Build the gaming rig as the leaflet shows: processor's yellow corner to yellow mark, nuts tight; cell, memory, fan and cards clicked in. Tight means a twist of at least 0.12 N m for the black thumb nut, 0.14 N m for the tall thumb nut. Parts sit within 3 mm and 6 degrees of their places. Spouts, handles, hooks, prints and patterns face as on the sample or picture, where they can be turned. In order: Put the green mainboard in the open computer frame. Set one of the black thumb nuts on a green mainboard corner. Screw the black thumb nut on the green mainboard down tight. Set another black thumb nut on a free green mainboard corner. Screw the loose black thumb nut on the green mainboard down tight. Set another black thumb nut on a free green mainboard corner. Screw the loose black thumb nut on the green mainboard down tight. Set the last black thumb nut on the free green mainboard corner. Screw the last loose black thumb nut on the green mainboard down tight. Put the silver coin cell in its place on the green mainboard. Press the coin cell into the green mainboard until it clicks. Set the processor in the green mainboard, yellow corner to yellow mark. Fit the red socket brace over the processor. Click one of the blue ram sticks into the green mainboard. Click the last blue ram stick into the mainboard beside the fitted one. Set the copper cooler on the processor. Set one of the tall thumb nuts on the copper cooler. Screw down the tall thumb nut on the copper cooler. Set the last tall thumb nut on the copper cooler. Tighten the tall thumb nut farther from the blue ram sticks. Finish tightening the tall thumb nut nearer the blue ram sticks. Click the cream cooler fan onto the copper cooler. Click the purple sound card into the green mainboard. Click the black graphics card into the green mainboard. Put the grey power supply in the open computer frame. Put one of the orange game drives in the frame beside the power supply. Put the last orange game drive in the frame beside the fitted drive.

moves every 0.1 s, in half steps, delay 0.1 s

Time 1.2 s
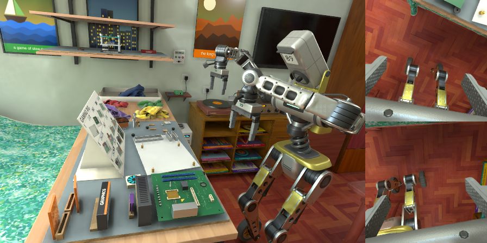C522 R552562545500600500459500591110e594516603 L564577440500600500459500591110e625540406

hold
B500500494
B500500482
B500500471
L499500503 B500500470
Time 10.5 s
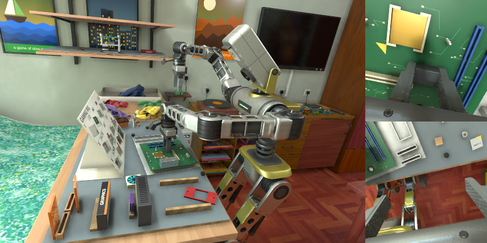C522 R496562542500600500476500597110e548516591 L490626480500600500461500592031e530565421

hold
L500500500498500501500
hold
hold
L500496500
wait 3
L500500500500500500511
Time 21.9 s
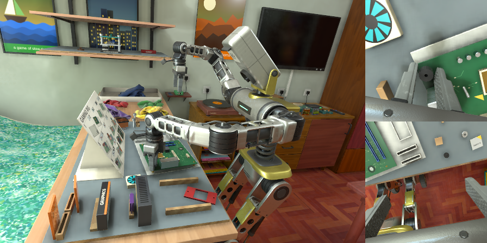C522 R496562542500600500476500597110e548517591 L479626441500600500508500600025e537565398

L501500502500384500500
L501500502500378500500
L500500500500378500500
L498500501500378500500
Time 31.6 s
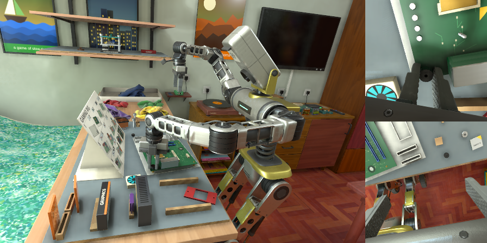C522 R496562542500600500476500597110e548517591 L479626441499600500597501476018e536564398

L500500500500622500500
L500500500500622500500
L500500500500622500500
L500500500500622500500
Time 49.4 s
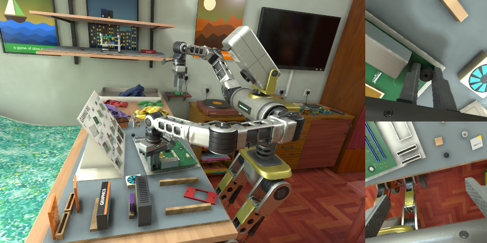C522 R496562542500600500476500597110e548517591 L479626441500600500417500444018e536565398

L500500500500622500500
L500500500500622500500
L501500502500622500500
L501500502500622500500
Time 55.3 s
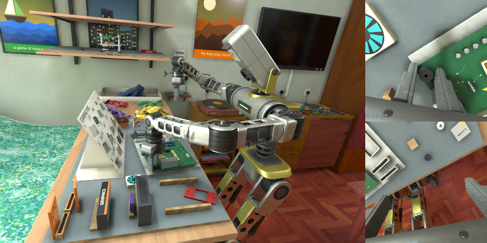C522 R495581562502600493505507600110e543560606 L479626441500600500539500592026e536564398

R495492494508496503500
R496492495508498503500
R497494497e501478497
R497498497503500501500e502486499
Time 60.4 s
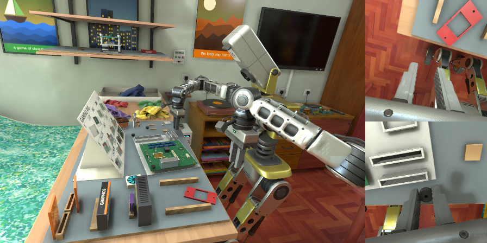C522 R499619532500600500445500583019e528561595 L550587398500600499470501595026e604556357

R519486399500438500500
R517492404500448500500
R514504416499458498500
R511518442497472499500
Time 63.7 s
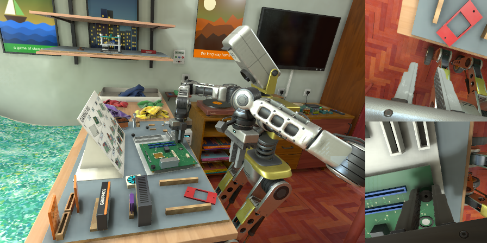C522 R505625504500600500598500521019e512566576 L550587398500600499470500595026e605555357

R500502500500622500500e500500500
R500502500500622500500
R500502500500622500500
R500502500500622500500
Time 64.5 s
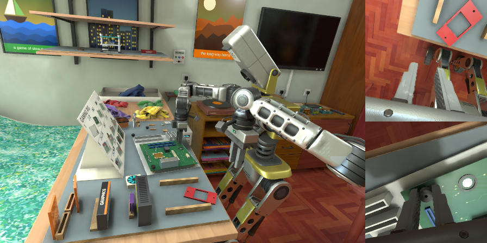C522 R505625504500600500499500400019e512568576 L550587398500600499470500595026e605555357

R500502500500622500500
R500502500500622500500e500502500
R500502500500614500510
R500502500500572500507
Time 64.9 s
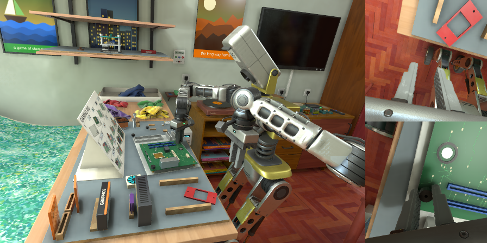C522 R505625504500600500421500438020e512569576 L550587398500600499470500595026e605555357

R498502501500526500500
hold
R500500500500492500500
R500500500500450500500
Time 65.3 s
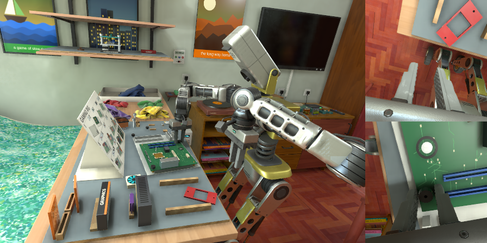C522 R504625505500600500410500456026e512569576 L550587398500600499470500595026e605555357

R500500500500406500500
R500500500500384500500e498492496
R500500500500378500500
R500500500500378500500
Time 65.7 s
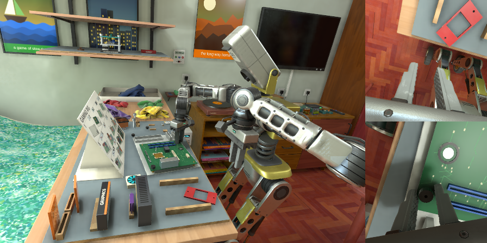C522 R504626505500600500458500409026e512568576 L550587398500600499470500595026e605555357

R500500500500378500500
R500500500500378500500e499492498
R500500500500378500500
R500500500500378500500
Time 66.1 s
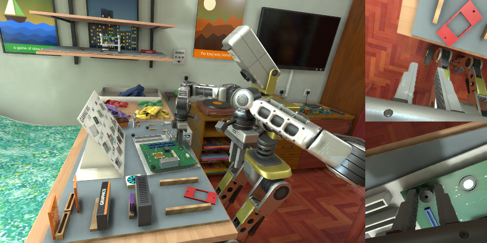C522 R504625505500600500545500411026e512567576 L550587398500600499470500595026e605555357

R500500500500378500500
R500500500500378500500
R500500500500378500500e499492498
R500500500500380500500
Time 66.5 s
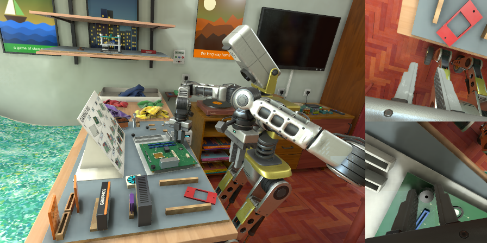C522 R504626505500600500598500480026e512566576 L550587398500600499470500595026e605555357

R500500500500380500500
R500500500500378500500
R500500500500378500500
R500500500500378500500e499492498
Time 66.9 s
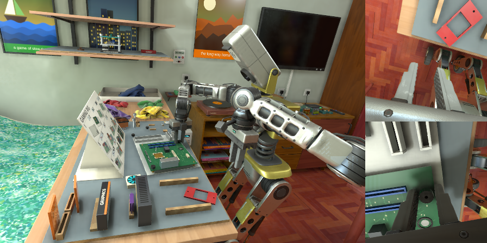C522 R504626505500600500577500563026e512566576 L550587398500600499470500595026e605555357

R500500500502378499500
R500500500502378499500
R500500500500378500500
R500500500500378500500
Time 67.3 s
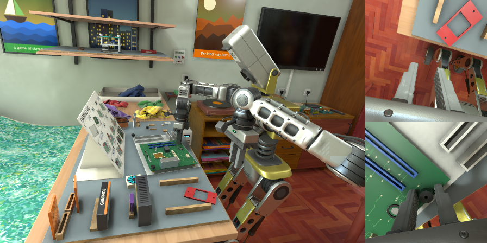C522 R504626504500600500498500600026e512565576 L550587398500600499470500595026e605555357

R500500500500380500500e499492498
R500500500500380500500
R500500500500386500500
R500500500502428499500
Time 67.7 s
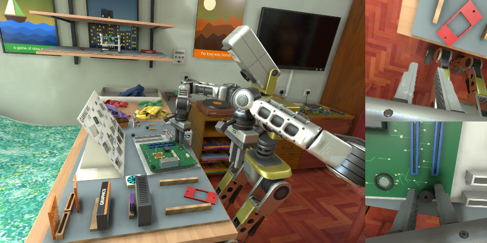C522 R504625504500600500422500562026e512564576 L550587398500600499470500595026e605555357

R500500500502472499500
hold
hold
R500500500500502500474
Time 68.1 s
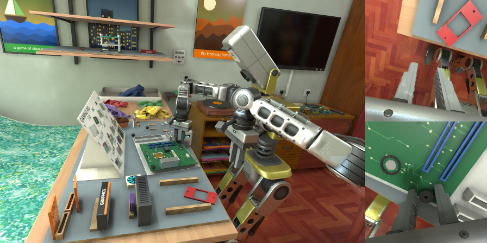C522 R504625504500600501410500543026e511564576 L550587398500600499470500595026e605555357

hold
hold
hold
R500500500500508500500
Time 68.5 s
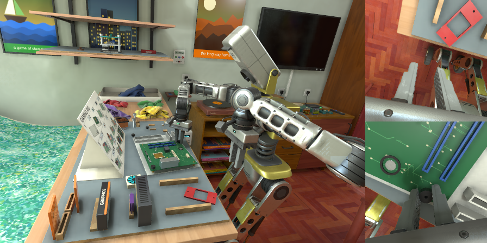C522 R505625504500600501410500544018e511564576 L550587398500600499470500595026e605555357

R500500500498550501500
R500500500498594501500
R500500500500616500500e499498498
R500500500500620500500
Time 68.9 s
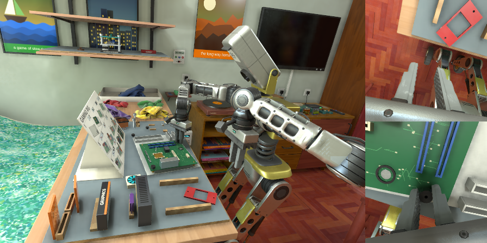C522 R505625504500600500439500579018e511564576 L550587398500600499470500595026e605555357

R500500500500622500500
R500500500500622500500
R500500500498622501500
R500500500500622500500e500500500
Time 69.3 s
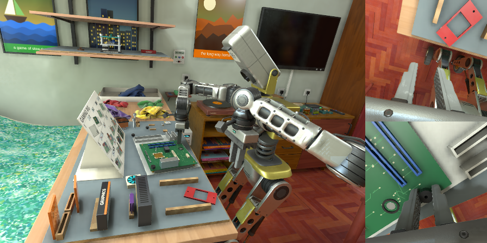C522 R505626504500600500524500597018e512565576 L550587398500600499470500595026e605555357

R500500500500622500500
R500500500501622502500
R500500500500622500500
R500500500498622501500
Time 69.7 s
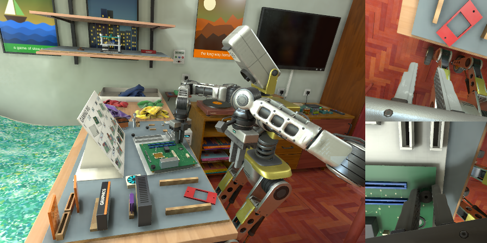C522 R505626504500600501591500542018e512566576 L550587398500600499470500595026e605555357

R500500500501622502500e499500498
R500500500501622502500
R500500500500622500500
R500500500500620500500
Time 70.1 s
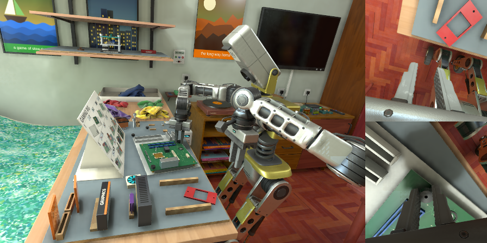C522 R505626504500600500589500455018e512567576 L550587398500600499470500595026e605555357

R500500500501620502500e499502498
R500500500501622502500
R500500500501622502500
R500500500501622502500e499502498
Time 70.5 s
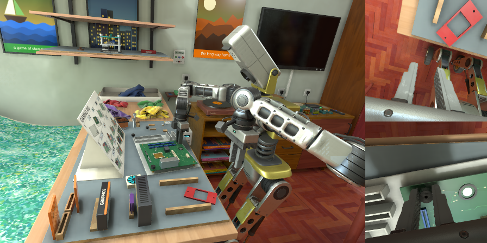C522 R505626504500600500521500402018e512568576 L550587398500600499470500595026e605555357

R500500500500622500500
R500500500500622500500
R500500500500622500500
R500500500500614500510e500500500
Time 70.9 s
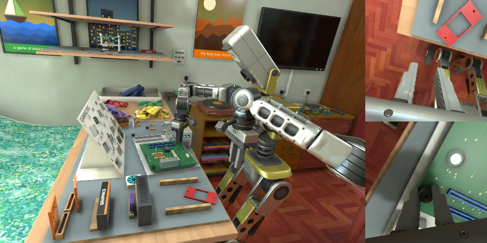C522 R505626504500600500437500423018e512569576 L550587398500600499470500595026e605555357

R500500500501572502507
hold
R500500500500504500500
R500500500499492498500
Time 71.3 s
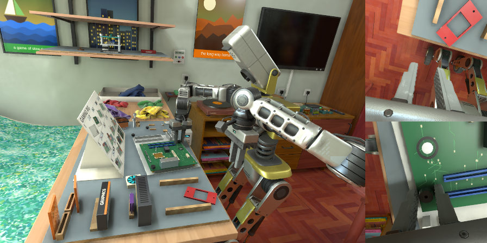C522 R505626504499600501410500456025e512569576 L550587398500600499470500595026e605555357

R500500500500450500500
R500500500500406500500
R500500500500384500500
R500500500500378500500
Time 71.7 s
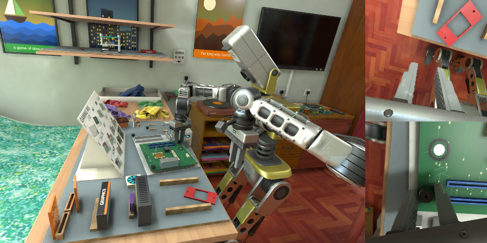C522 R505626504500600500439500421025e512569576 L550587398500600499470500595026e605555357

R500500500500378500500e499492498
R500500500500378500500
R498500501500378500500
R498500501500378500500
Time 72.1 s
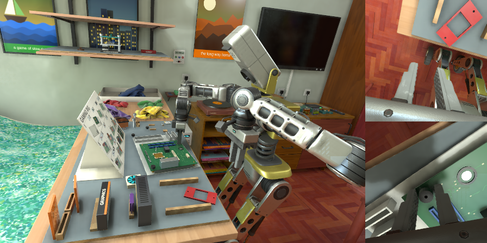C522 R505626504500600500524500403025e512568576 L550587398500600499470500595026e605555357

R500500500500378500500e499492498
R500500500500378500500
R500500500500378500500
R500500500500380500500
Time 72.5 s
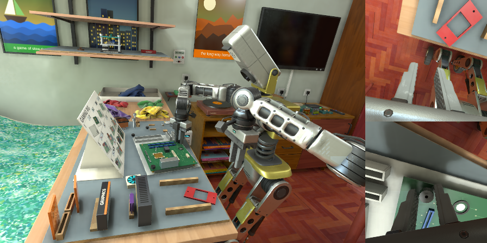C522 R504626504500600500591500458025e512567576 L550587398500600499470500595026e605555357

R500500500500380500500
R500500500502378499500e498490501
R500500500502378499500
R500500500500378500500
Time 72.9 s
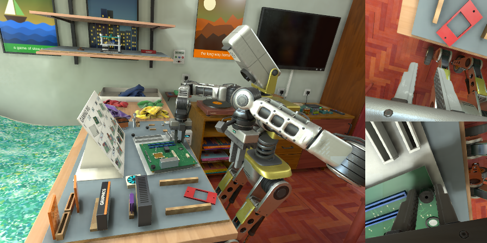C522 R504626505500600500590500545025e512565576 L550587398500600499470500595026e605555357

R500500500500378500500
R500500500500378500500
R500500500500378500500e500494500
R500500500502378499500
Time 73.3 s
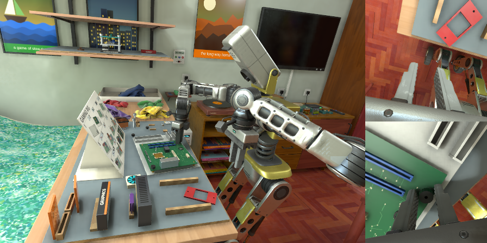C522 R504626504500600500521500598025e512565576 L550587398500600499470500595026e605555357

R500500500502378499500
R500500500500378500500
R500500500500380500500e499492498
R500500500500388500500
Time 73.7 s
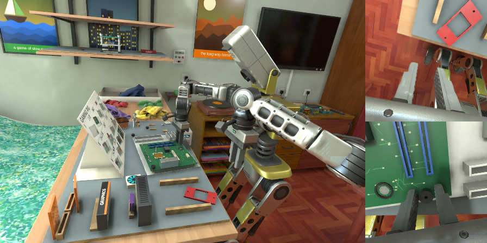C522 R504626505500600500436500577025e512564576 L550587398500600499470500595026e605555357

R500500500500428500500
R500500500500472500500
hold
hold
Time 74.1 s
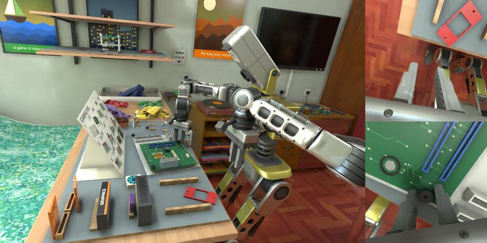C522 R504626504500600500410500543025e512564576 L550587398500600499470500595026e604555357

R500500500500502500475
hold
hold
hold
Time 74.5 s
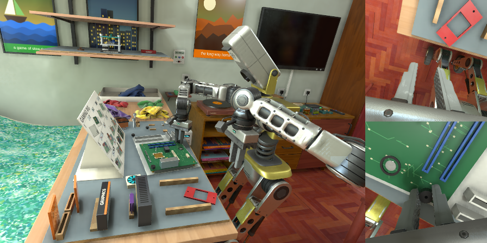C522 R504626504500600500410500544018e512564576 L550587398500600499470500595026e604555357

R500500500500508500500
R500500500500550500500
R500500500500594500500
R500500500500616500500
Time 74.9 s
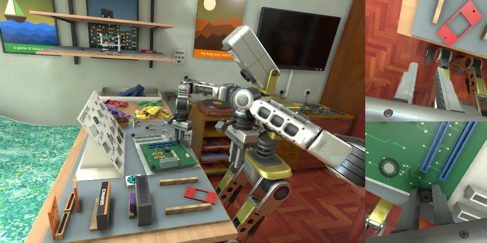C522 R504626504500600500424500565018e512564576 L550587398500600499470500595026e604555357

R500500500500620500500e499498498
R500500500500622500500
R500500500500622500500
R500500500500622500500
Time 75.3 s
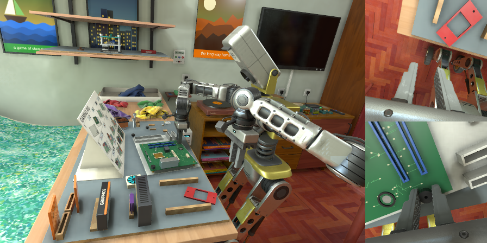C522 R504626504500600500502500600018e512565576 L550587398500600499470500595026e605555357

R500500500500622500500
R500500500500622500500e500500500
R500500500500622500500
R500500500500622500500
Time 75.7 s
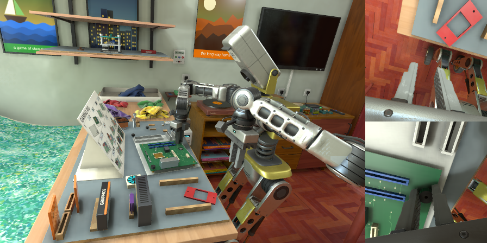C522 R504626505500600500579500561018e512566576 L550587398500600499470500595026e605555357

R500500500500622500500
R500500500501620502500e499502498
R500500500501620502500
R500500500501622502500
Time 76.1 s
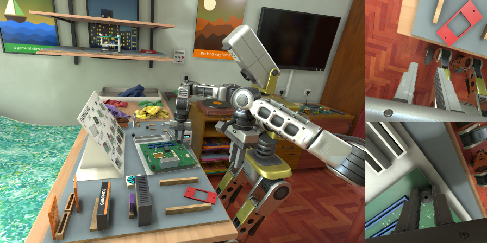C522 R505626505500600500597500477018e512567576 L550587398500600499470500595026e605555357

R500500500501622502500
R500500500501622502500e499500498
R500500500501622502500
R500500500501622502500
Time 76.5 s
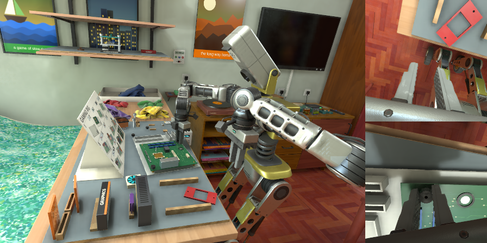C522 R505626505500600500542500409018e512567576 L550587398500600499470500595026e605555357

R498500501501622502500
R498500501501622502500e499498498
R498500501500622500500
R498500501500622500500
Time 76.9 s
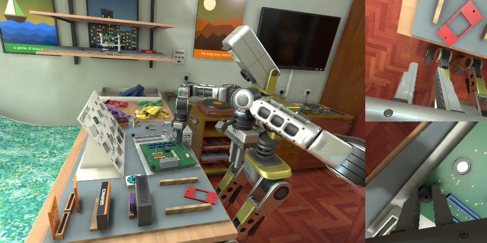C522 R505626504500600500455500411018e512568576 L550587398500600499470500595026e605555357

R498500501500614500510
R500500500501572502507
hold
R500500500500504500500
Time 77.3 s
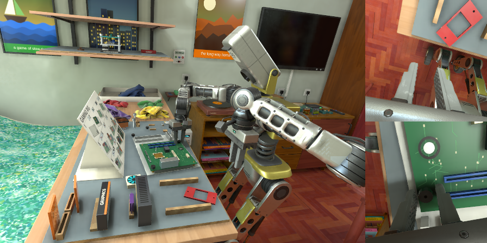C522 R504626504499600500410500456025e512569576 L550587398500600499470500595026e605555357

R500500500499492498500
R500500500500450500500
R500500500500404500500
R500500500500382500500e499492498
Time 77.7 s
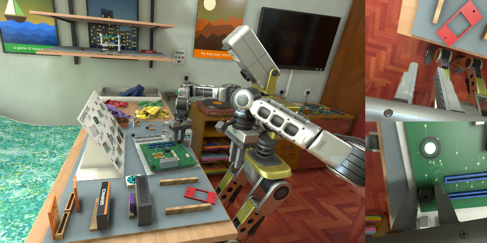C522 R504626505500600500423500436025e512569576 L550587398500600499470500595026e605555357

R500500500500380500500
R500500500500378500500
R500500500500378500500
R500500500500378500500e498490496
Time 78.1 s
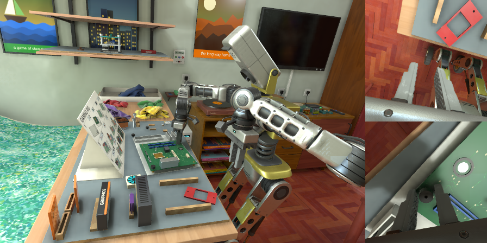C522 R504626504500600500502500400025e512568576 L550587398500600499470500595026e605555357

R500500500500378500500
R500500500500378500500
R500500500500380500500
R500500500500380500500
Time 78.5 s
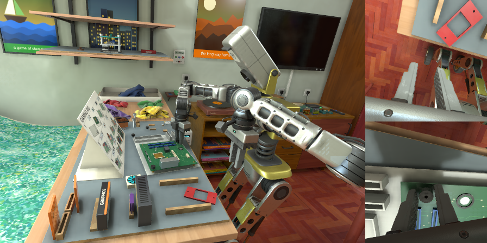C522 R504626504500600500579500439025e512567576 L550587398500600499470500595026e604555357

R500500500500378500500e499490498
R500500500500378500500
R500500500500378500500
R500500500502378499500
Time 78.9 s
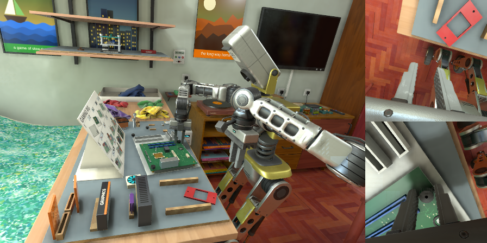C522 R504626504500600500597500523025e512566576 L550587398500600499470500595026e605555357

R500500500502378499500
R500500500500378500500
R500500500500378500500e500494500
R500500500500378500500
